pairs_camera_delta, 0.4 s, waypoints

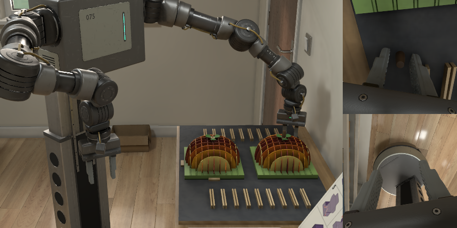R -202 182 1391, 2 92 39, -91 18 -38, 54. L 482 104 1945, 1 92 39, -94 -12 32, 30. Base. Camera 888, -2 -92 -39

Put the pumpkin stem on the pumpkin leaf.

R: position x=+0 y=+0 z=+0 | L: position x=+0 y=+0 z=+1 rotation rx=+0.0 ry=+0.0 rz=-0.1 grip=-30 | base forward=+0 left=+0 turn_left=+0.0
